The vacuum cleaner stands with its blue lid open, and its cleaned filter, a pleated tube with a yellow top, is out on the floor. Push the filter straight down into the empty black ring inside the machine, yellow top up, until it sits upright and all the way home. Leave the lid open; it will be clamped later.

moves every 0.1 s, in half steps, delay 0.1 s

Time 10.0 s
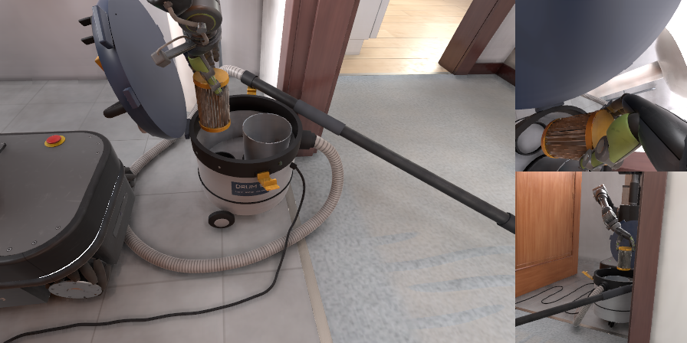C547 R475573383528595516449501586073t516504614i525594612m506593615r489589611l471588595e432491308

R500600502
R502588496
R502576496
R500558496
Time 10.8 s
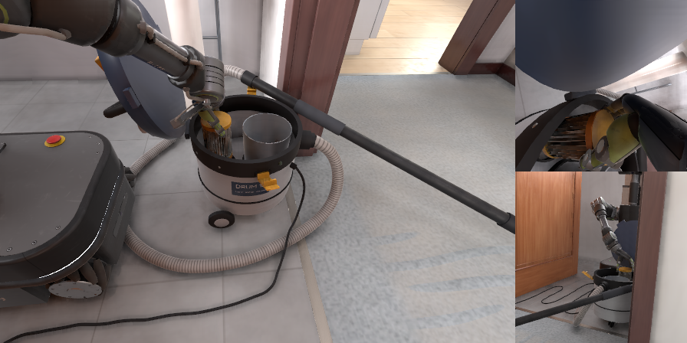C547 R475602385529594517450500586073t516504614i525594612m506593615r489589611l471588595e440510310

hold
Ri499491502
hold
R500500500
R502506500
R502510500
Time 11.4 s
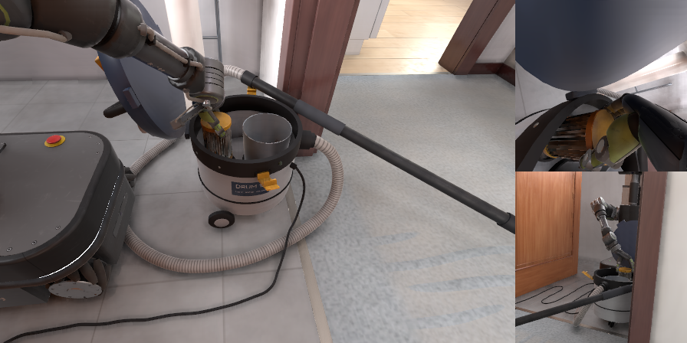C547 R476602385529594517450500586073t516504614i525594612m506593615r489589611l471588595e440510310

R502512498
R500512498
R500512500
R502512500
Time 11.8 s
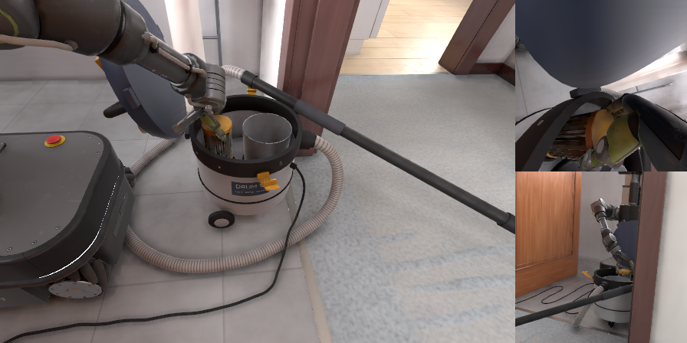C547 R476605385529594517450500586073t516504614i525594612m506593615r489589611l471588595e441513311

R500512500e499504512
R500512500e500508510
R500510500e500508506
R500510498
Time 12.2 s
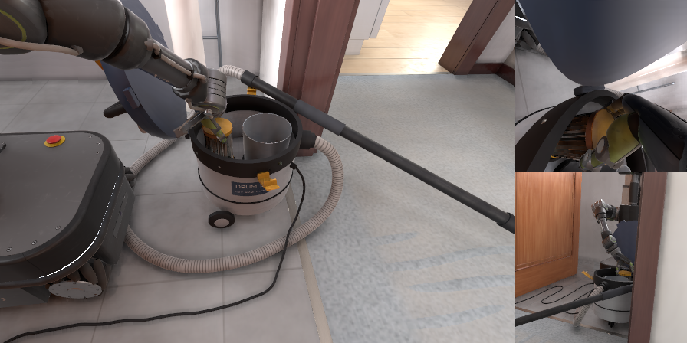C547 R476608385529594517450500586073t516504614i525594612m506593615r489589611l471588595e441514312

R500510498
R500512500
R500512500
R498512500
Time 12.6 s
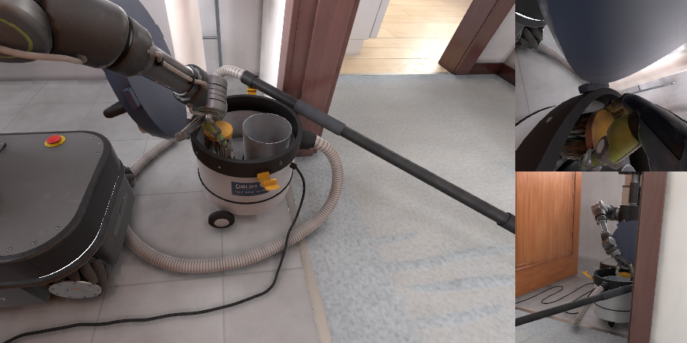C547 R476610385529594517450500586073t516504614i525594612m506593615r489589611l471588595e441516312

R498510500
R498512500
R500512500
R500512500i500492501
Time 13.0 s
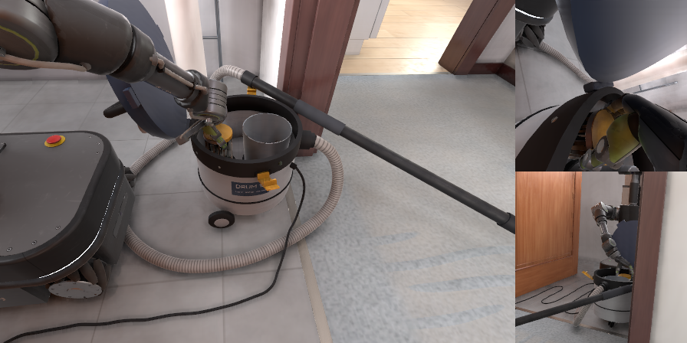C547 R476612385529594517450500586073t516504614i525594612m506593615r489589611l471588595e441518313

R500510500
R498512500
R498514500t501522499m500493500r500497501
R500500500
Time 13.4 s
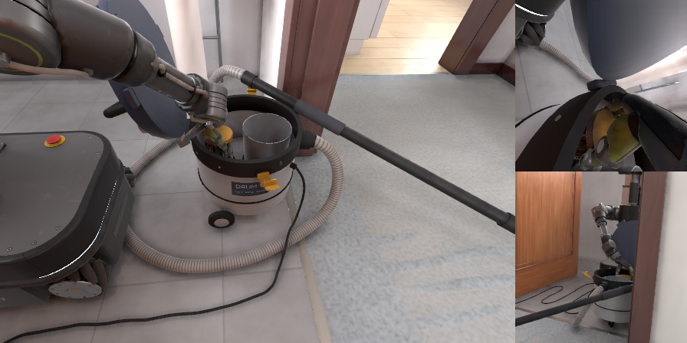C547 R476614385529594517450500586072t516505614i525592612m506593615r489589611l471588595e441520313

hold
hold
R498500498
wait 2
Rt502519500i499494501
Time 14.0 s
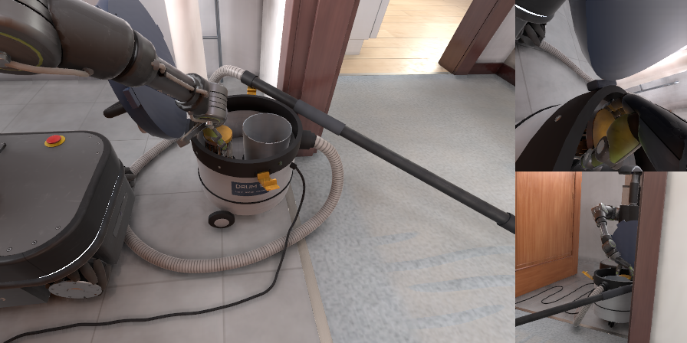C547 R476614385529594517450500586072t516505614i525593612m506594615r488590611l471588595e441520313

Rt501509501i500497501m500497501r500499500
Rt500499500i501500500m500501500r500501500
Ri500501499m500501500l500501499
Rt500499500i500501499m500502500r500502500l499502499
Rt500499500i500502498m500502500r500503500l499503498
Rt500497500i500504498m500504500r500503500l499505498
Rt500494498i500508497m500509498r500509499l499509496
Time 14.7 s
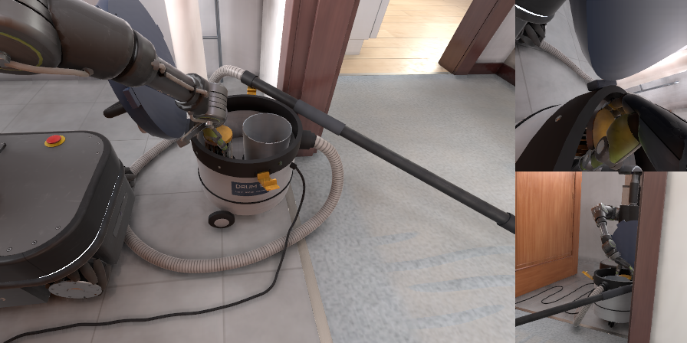C547 R476614385529594517450500586077t516502614i525595610m506596615r488592611l471590594e441520313

Rt501494498i500508497r500511497
Ri500505499r500509497l500506497
Rr500505498
R500486500t500498500r500505498
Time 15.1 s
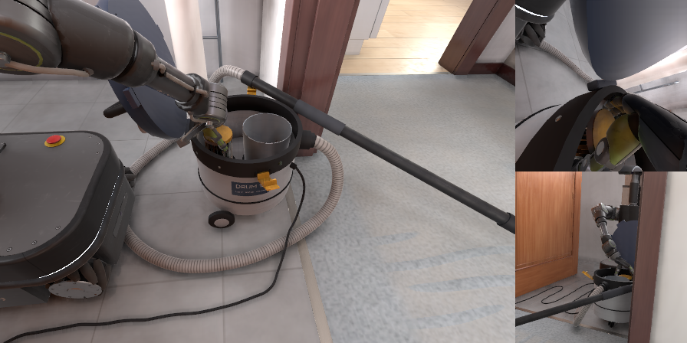C547 R476614385529594517450500586083t516497612i526603607m507604613r488602610l470599590e441520313

R500468500
R502446496
R504430492r500501499
R505420480
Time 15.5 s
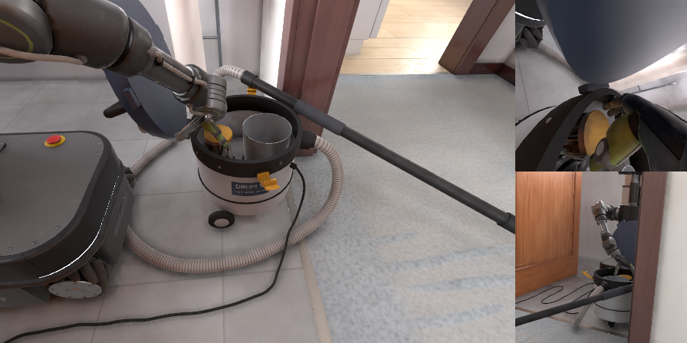C547 R476610385529594517450500586083t516495612i526603608m507605613r488606608l470600589e441515312

R505418468
R504426456
R504438450
R504450450
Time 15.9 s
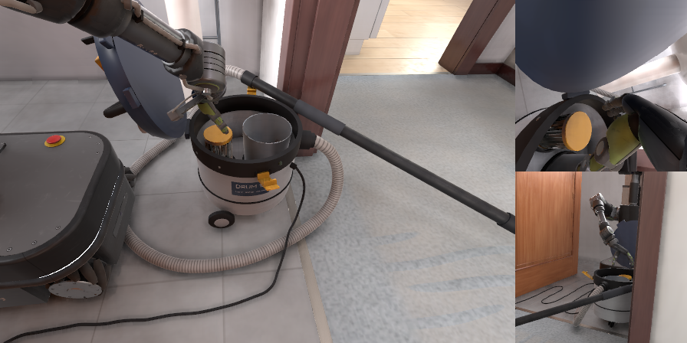C547 R477592379529594517450500586083t516495612i526603608m507605613r488604609l470600589e438503305

R504460454
R502468462
R501476470
R501484480
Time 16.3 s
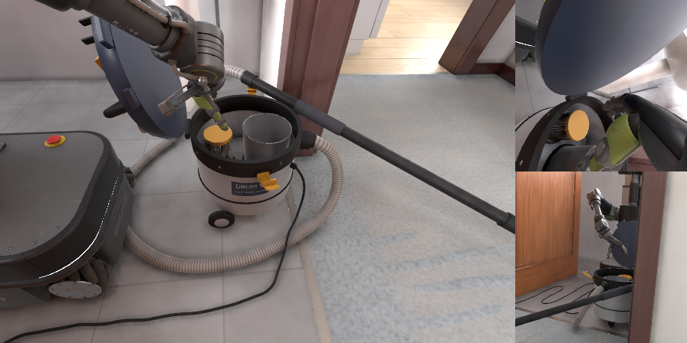C547 R478584371529594517450500586083t516495612i526603608m507605613r488603609l470600589e435496298

hold
hold
hold
hold
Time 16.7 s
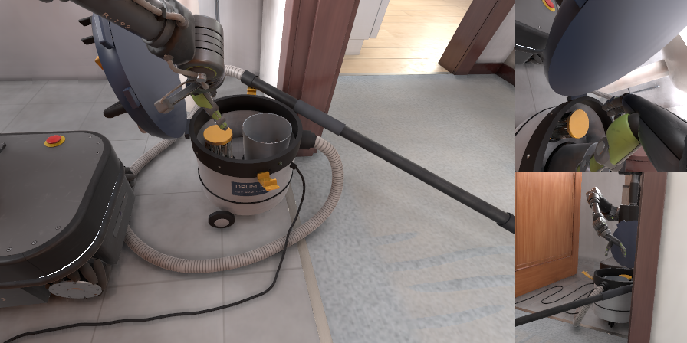C547 R478581367529594517450500586083t516495612i526603608m507605613r488603609l470600589e435494296

hold
hold
hold
hold
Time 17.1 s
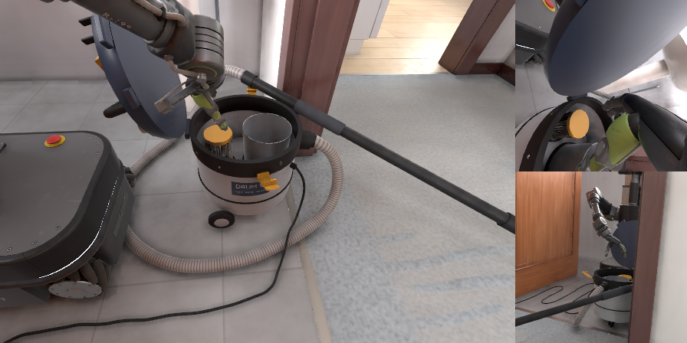C547 R478581367529594517450500586083t516495612i526603608m507605613r488603609l470600589e435494296

hold
hold
hold
hold
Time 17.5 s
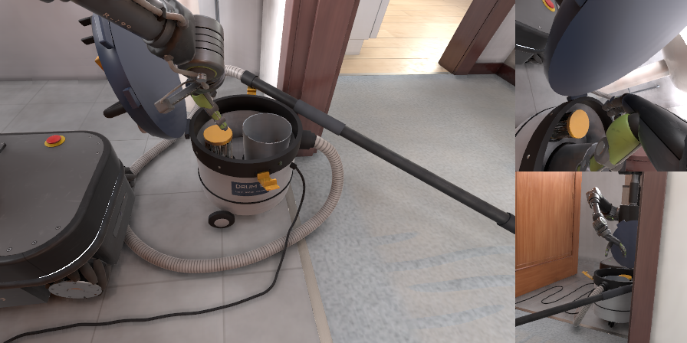C547 R478581367529594517450500586083t516495612i526603608m507605613r488603609l470600589e435494296

done
